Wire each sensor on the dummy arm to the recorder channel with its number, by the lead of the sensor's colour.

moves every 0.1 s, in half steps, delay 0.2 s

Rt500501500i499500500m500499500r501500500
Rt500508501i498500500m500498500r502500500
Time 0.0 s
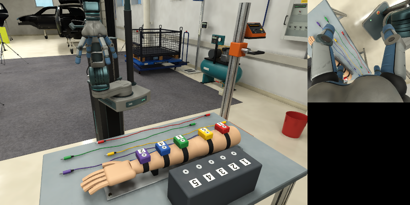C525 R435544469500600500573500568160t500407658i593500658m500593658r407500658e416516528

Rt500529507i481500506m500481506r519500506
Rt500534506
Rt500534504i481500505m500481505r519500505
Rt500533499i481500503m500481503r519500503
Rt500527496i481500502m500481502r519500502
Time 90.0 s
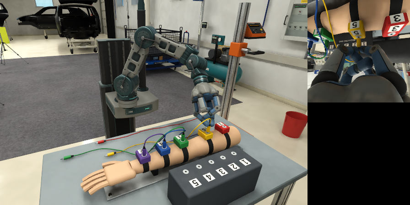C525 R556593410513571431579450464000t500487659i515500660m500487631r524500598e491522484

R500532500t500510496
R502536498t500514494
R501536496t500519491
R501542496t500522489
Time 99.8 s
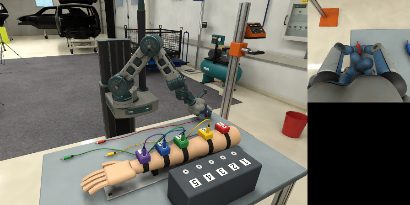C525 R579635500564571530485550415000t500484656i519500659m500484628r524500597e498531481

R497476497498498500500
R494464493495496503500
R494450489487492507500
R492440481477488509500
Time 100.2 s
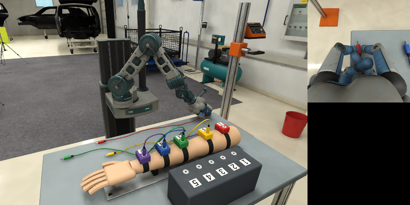C525 R579631499563572530485548414000t500484656i519500659m500484628r524500597e494528482

R492432473468480513500
R490428461461476517500
R487424450453474520500
R485424440449472521500
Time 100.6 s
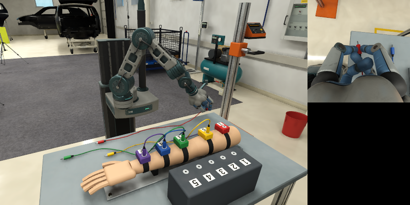C525 R577619495555580523492532406000t500484656i519500659m500484628r524500597e485521485

R487426431449470521500
R488432423449470521500
R488438417449472521500
R489444412449472521500
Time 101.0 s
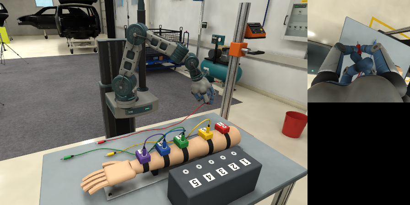C525 R573604481540592502510498401000t500484656i519500659m500484628r524500597e480518488

R491452410449470521500
R492460408447470522500
R496468403447472522500
R501476402447472522500
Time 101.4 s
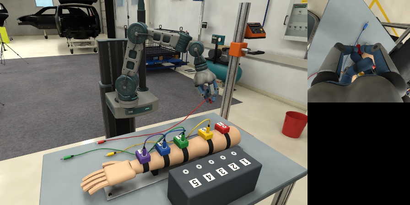C525 R571593462529593477533467412000t500484656i519500659m500484628r524500597e484518490

R505486401447470522500
R510492406447472520500
R512500414453474518500
R515506425460478515500
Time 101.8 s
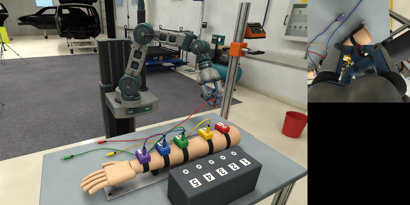C525 R571588441524584450556447437000t500484656i519500659m500484628r524500597e491519491

R517512435470484511500
R517514445481490506500
R514514458490496502500
R510510471
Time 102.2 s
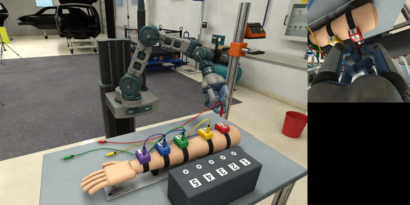C525 R573589426524572435569440459000t500484656i519500659m500484628r524500597e497522489

R507506486
R505502493
hold
hold
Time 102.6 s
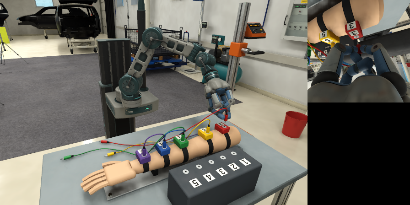C525 R576591421524570433569439461000t500484656i519500659m500484628r524500597e500523488

hold
hold
hold
hold
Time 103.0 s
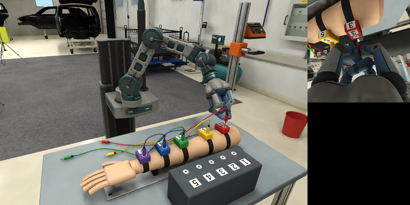C525 R576591421524570433569439461000t500484656i519500659m500484628r524500597e500523487

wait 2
R500506500499500504500
R500512500497498507500
R502514502497498507500
R500514500499500506500
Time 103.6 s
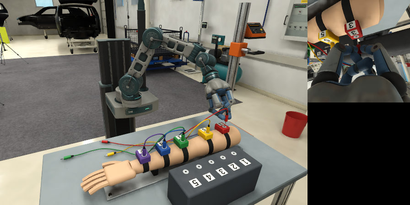C525 R576592421523570433570440462000t500484656i519500659m500484628r524500597e501524488

R500512500
R500510500
R498508500
R500506500
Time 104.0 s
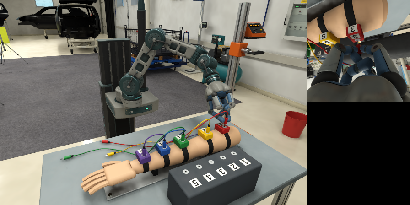C525 R576595421521570432573442462000t500484656i519500659m500484628r524500597e503524488

R500508500
hold
R500506498
hold
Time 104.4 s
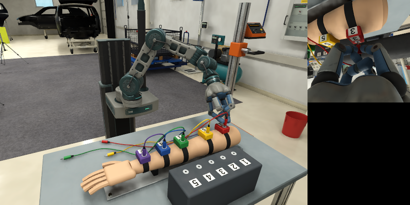C525 R576596421521570432572442463000t500484656i518500659m500484628r524500597e503525488

hold
hold
R500506500500506502500
R500506502500510502500
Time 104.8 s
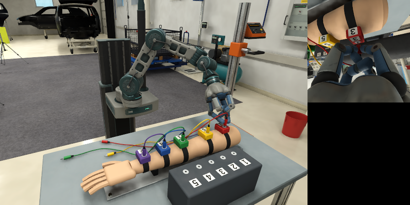C525 R576596421521570432572442463000t500484656i518500659m500484628r524500597e503525487

R500508500500496500500
R499506494500482500500
R497506495500488500500t500500502i497500498
R500504500500504500500i494500497
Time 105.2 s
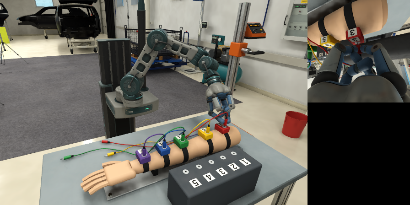C525 R576597421521570432573442463000t500484656i518500659m500484628r524500597e502524487

R500504502500508500500t500501503i492500496
R502504500t500503501i490500495
Rt500505499i488500494
Rt500507495i487500493
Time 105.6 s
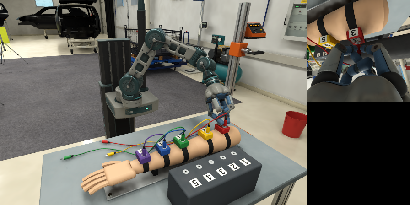C525 R575597421521570432573442463000t500482660i518500659m500485630r524500598e503525487

hold
Rt500488499i508500500
Rt500488498
Rt500487499i509500500
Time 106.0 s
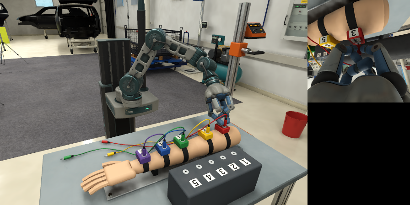C525 R575597421521570432573442463000t500481658i518500657m500484629r524500598e503525487

Rt500492500
Rt500501501i501500500
Rt500505501i499500500
Rt500511500i498500500
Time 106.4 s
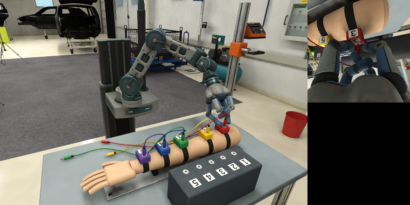C525 R576597421521570432573442463000t500469657i526500658m500484629r524500598e503525487

Rt500506500
Rt500502499
hold
hold
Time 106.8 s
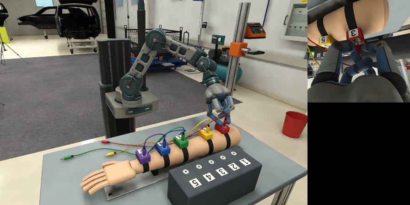C525 R576597421521570432573442463000t500477658i524500658m500484629r524500598e503525487

Rt500499500
hold
R500498500500500502500
R502490498499500506500
R502484498498502511500
R503480497497502513500
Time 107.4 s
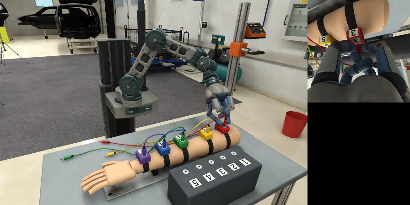C525 R576596420520571432574444463000t500476657i524500658m500484629r524500598e504525487

R503480497497500513500
R502484498498500509500
R500490498497500507500
R500494500
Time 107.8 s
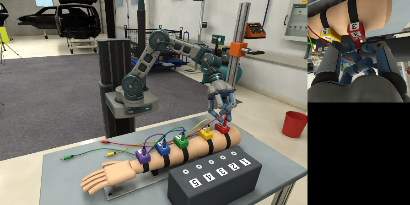C525 R576592420514571431578449464000t500476657i524500658m500484629r524500598e508526489

hold
hold
hold
hold
Rt500512501i493500501
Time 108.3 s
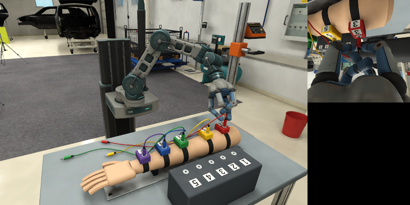C525 R576592420513571430579450464000t500476657i524500658m500484629r524500598e509526489

hold
Rt500513499i493500500
Rt500509497i490500498
Rt500509497i490500498
Rt500508497i490500498
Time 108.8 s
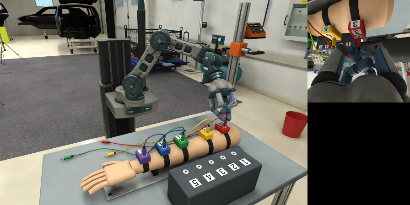C525 R576592420513571430579450464000t500484660i517500658m500485630r524500598e509526489

Rt500514495i490500497
Rt500520491i488500496
Rt500524487
Rt500527484
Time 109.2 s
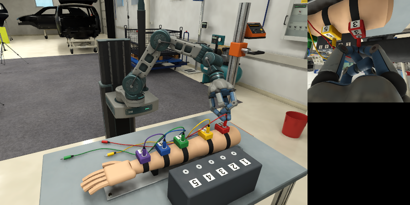C525 R576592420513571430579450464000t500485660i514500659m500486631r524500598e509526489

Rt500528482
hold
hold
R500504498
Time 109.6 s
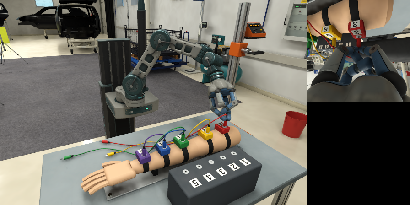C525 R576592420513571430579450464000t500487659i514500660m500487631r524500598e509526489

R500510498e501508494
R500516500
R500524500t500507496
R500530500t500511494
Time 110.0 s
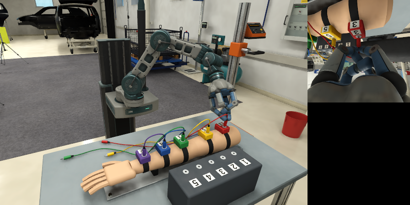C525 R576592420513570430578449464000t500487659i514500660m500487631r524500598e509526488

R502536500t500514492
R502540498t500519490
R501540496t500523487
R503544495
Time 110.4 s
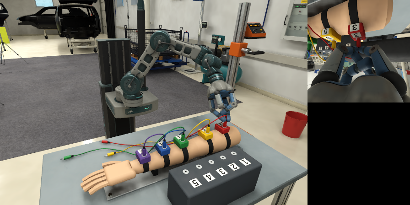C525 R576594421514569429578448464000t500487658i513500659m500487630r524500598e509527488

R503548495
R503550493
hold
R503550493
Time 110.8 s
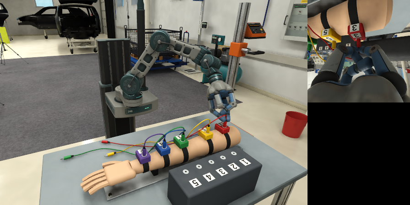C525 R576594421514569429577447465000t500487658i513500659m500487630r524500598e509527489

R503548493
R503538493
R503526493
R503512493
R503500493
R503494493
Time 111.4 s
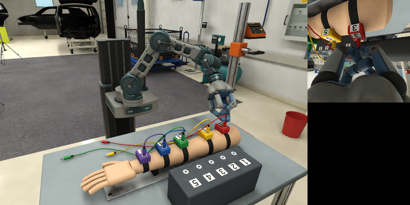C525 R576594421513570430578449464000t500487658i513500659m500487630r524500598e509527489

R501492496t500507497
R501492496t500512495
Rt500517493
Rt500523489
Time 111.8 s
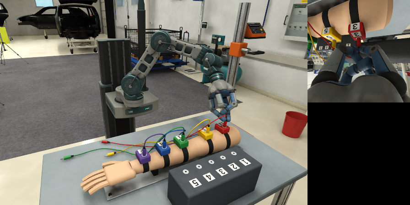C525 R576593420513571431579451464000t500486659i515500660m500487630r524500598e509527489

Rt500525486
R502496498t500528482
Rt500494497i507500500
Rt500490499
Rt500490498i507500500
Rt500486500i507500500
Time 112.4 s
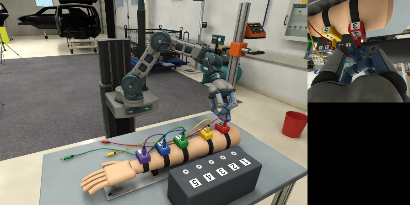C525 R576592420513571430579450464000t500485658i517500660m500486630r524500598e509526488

Ri507500499
Rt500494500i507500499
Rt500499500i505500499
Rt500502500i502500498
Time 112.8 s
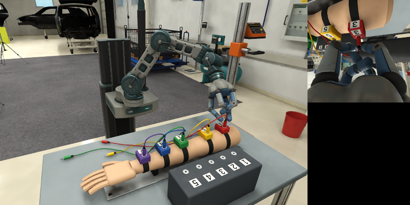C525 R576592420513571430579450464000t500469658i526500659m500484629r524500598e509526488

hold
hold
R496492509
R490484519
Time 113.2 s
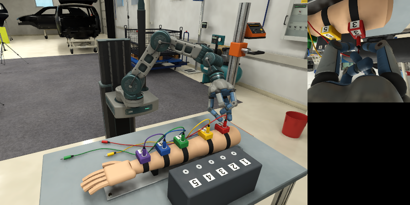C525 R576592420513571430579450464000t500471658i528500658m500484629r524500598e509526489

R473476528505496505500
R453474530510492510500
R432478527518486519500
R417486524526480527500
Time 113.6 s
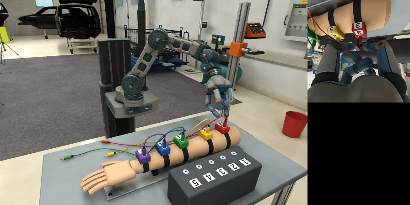C525 R571588425513573433582454465000t500471658i528500658m500484629r524500598e503523490

R398496520532474534500
R383502517534472536500
R376510512532474534500
R375516508531476532500
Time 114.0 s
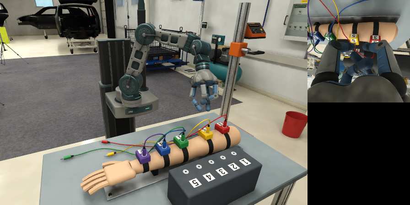C525 R551587430505587451594479474000t500471658i528500658m500484629r524500598e486518488

R376522504529476533500
R376524502529478531500
R378528502529478529500
R377530500527478529500
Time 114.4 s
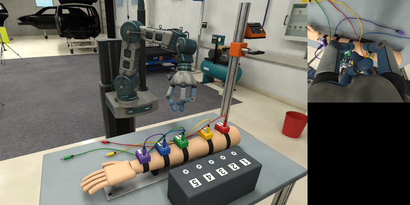C525 R525591432492595469599505489000t500471658i528500658m500484629r524500598e472516487

R379534497527480529500
R381536497526480527500
R383540496526480527500
R383542496527478529500
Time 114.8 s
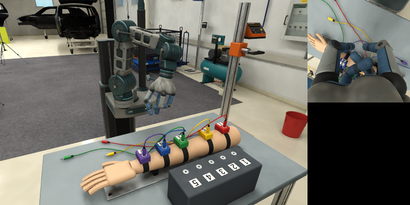C525 R499598433477596485597524507000t500471658i528500658m500484629r524500598e464516486

R387546496527476531500
R388552493527476531500
R390556493529476533500
R396560494530474535500
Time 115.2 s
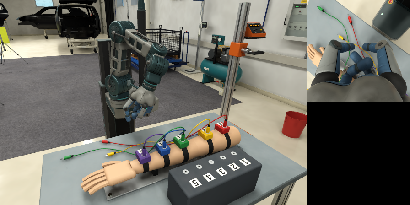C525 R474607432459591499587540529000t500471658i528500658m500484629r524500598e464517481

R415558496530474535500
R436552495527476531500
R454546496522480524500e539534455
R469540497516484519500e531534465
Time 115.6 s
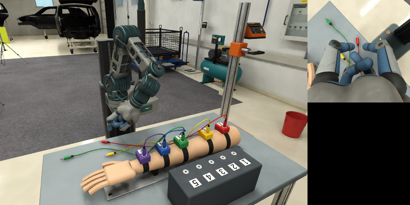C525 R455619432438578508569549553000t500471658i528500658m500484629r524500598e472522470

R481534498509490512500
R492526500504494507500
R498516500
R500510500
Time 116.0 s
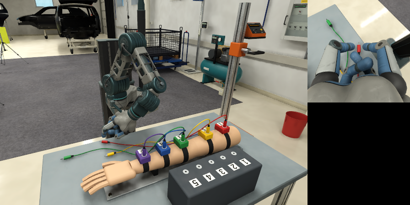C525 R450626431430571509559550563000t500471658i528500658m500484629r524500598e477528463

hold
R500502500500500500500
R500500500
hold
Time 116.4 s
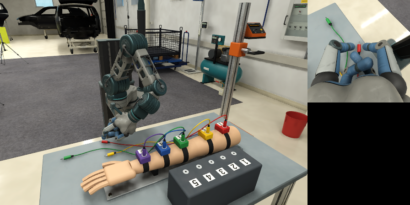C525 R450627431430571509559550563000t500471658i528500658m500484629r524500598e478529463

hold
R494508501
R490520502
R490528502500502500500
R494532501
R496528501
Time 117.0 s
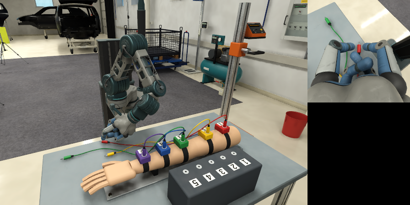C525 R449630432430571509559550563000t500471658i528500658m500484629r524500598e478530461

R498522500
R500514500
R500508500
R500504500
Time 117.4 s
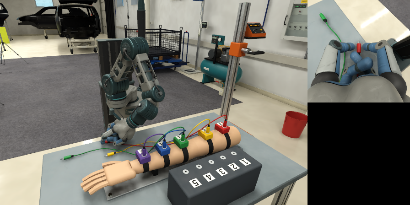C525 R448636432430570510559550563000t500471658i528500658m500484629r524500598e480533459

hold
hold
Rm500498497
hold
Rt500513500i493500501m500499498
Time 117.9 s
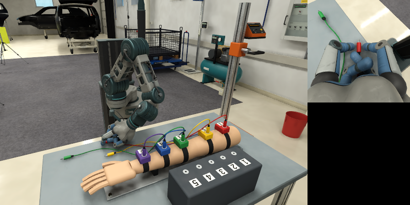C525 R448636432430571510559550563000t500471658i528500658m500484629r524500598e480533459

hold
Ri493500501
R500502502502500500500t500511497i492500499
Rt500515495
Rt500519492i492500498
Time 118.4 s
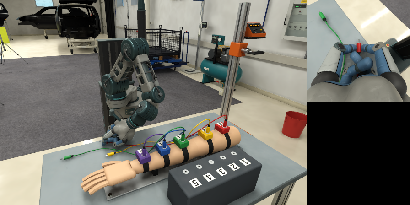C525 R448636432430570510559551562000t500479659i521500659m500484628r524500598e480533459

Rt500521490i489500497
Rt500522488i488500497
Rt500522486i487500495
R502506500i484500492
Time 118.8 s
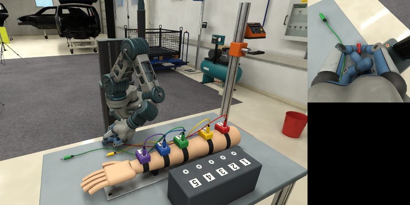C525 R448635432429570510559551562000t500483659i519500659m500484629r524500598e480533459

Rt500521486i484500492
hold
Rt500520487i483500492
Rt500520488
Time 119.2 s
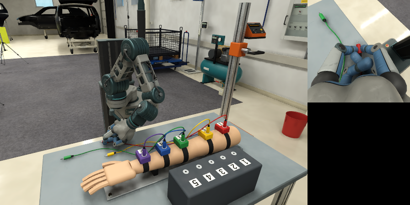C525 R448635432429570510559551562000t500485657i519500659m500485628r524500598e480533459

R502502500t500519489
R500500500t500519490
hold
R500500500
hold
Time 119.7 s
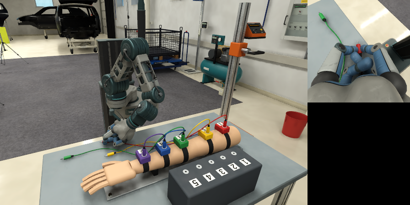C525 R448635432430570510559550563000t500485657i519500659m500485628r524500598e480532459

R500498500
R500494500
R500488500
R502478502
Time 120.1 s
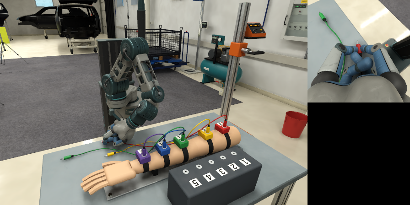C525 R448635432430571510559550563000t500485657i519500660m500485628r524500598e479532459

R506468501
R510452500497502497500
R514438497495506495500
R521422493491510488500
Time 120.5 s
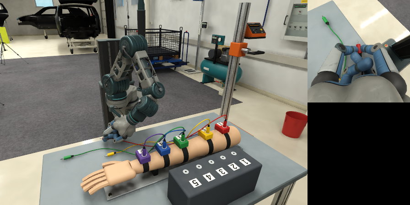C525 R449628432431571510560550562000t500485657i519500660m500485628r524500598e477528463

R534410487488514482500
R544400478482520475500
R557398471479524470500
R566402465477526468500
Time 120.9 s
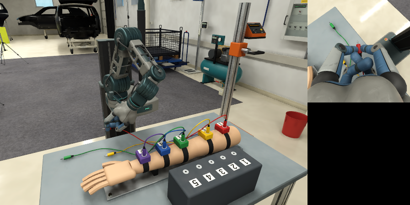C525 R457607428444583509575545549000t500485657i519500660m500485628r524500598e470521471

R573410460477524470500
R580418454477524470500
R586426451477524470500e554500497
R589436448477524468500e567498498
